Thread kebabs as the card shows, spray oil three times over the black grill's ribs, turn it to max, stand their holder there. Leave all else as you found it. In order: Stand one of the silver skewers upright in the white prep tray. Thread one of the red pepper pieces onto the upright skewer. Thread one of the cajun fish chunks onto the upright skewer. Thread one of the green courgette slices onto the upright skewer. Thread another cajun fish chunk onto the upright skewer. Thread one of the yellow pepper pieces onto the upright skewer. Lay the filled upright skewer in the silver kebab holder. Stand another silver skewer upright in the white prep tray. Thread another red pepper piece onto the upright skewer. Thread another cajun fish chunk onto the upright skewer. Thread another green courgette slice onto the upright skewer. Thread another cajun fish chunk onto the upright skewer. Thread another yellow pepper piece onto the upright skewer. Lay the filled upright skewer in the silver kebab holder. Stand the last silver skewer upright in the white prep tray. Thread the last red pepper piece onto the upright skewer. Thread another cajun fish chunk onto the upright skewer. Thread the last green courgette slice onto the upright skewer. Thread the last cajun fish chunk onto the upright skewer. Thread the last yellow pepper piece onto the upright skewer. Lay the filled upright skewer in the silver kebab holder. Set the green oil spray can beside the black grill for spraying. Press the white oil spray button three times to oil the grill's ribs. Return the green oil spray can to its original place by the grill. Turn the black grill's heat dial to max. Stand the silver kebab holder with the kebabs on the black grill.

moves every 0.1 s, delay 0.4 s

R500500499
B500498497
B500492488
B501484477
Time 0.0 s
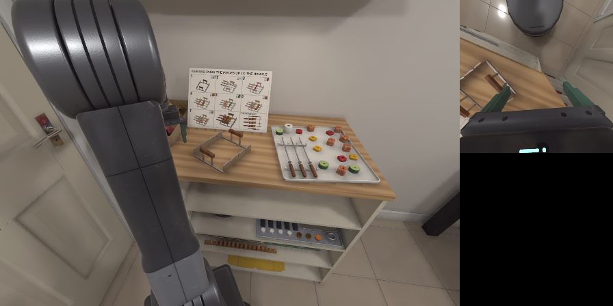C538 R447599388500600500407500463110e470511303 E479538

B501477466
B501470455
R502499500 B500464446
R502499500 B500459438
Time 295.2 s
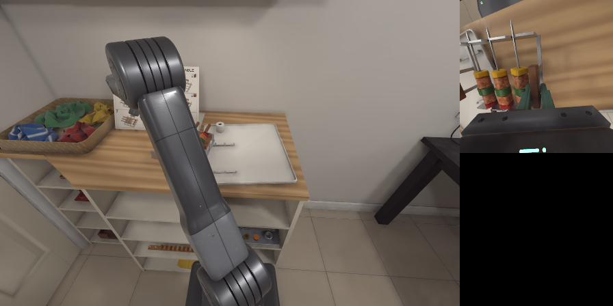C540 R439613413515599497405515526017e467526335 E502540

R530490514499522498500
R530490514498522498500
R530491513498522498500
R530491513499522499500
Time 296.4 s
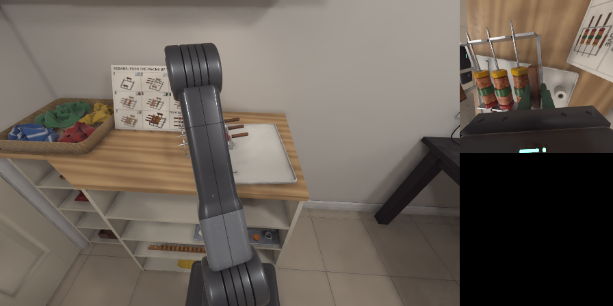C540 R476604433504599485478515596017e483531350 E502540

R507496501498505500500
R504496500497503500500
hold
hold
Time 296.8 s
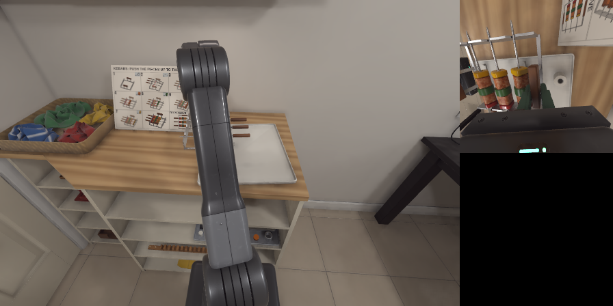C540 R484602438501599485498515599017e487533354 E502540

R500498498498500501500
hold
hold
hold
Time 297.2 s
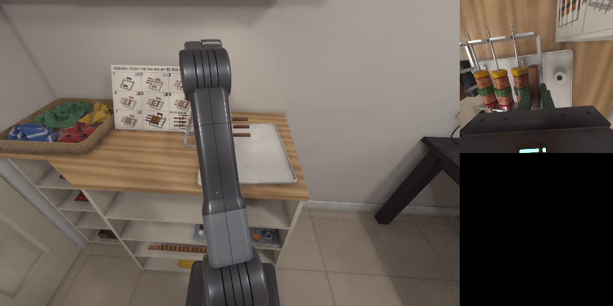C540 R485602438500599484501516599017e488534355 E502540

hold
R500497497
hold
R500497497
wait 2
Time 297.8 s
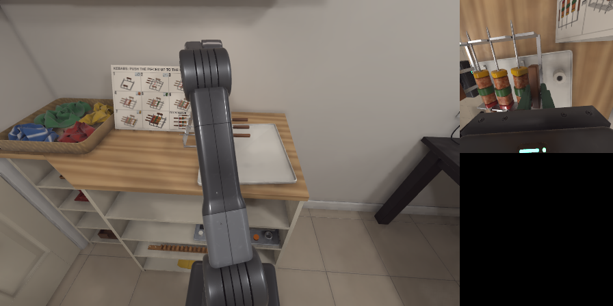C540 R485602438500599484501516599017e488534355 E502540

hold
B500496494
B499489484
B498480473
B496473463
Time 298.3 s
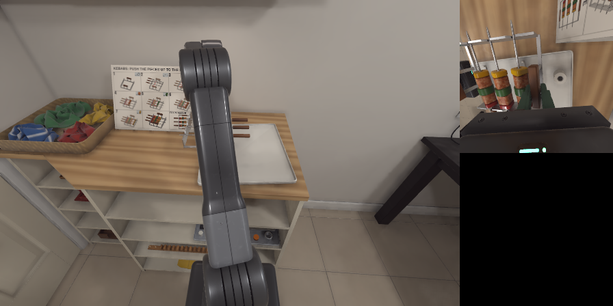C540 R485602438500599484501516599017e488534355 E502540

B495466454
B495460445
B494455438
B492451432
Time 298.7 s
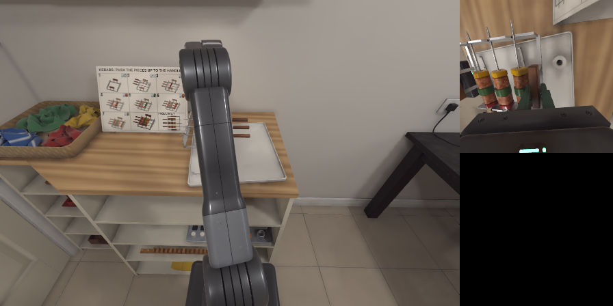C540 R485602438500599484502516599017e486534355 E502540

B492448427
B491446424
B491445423
B491445424
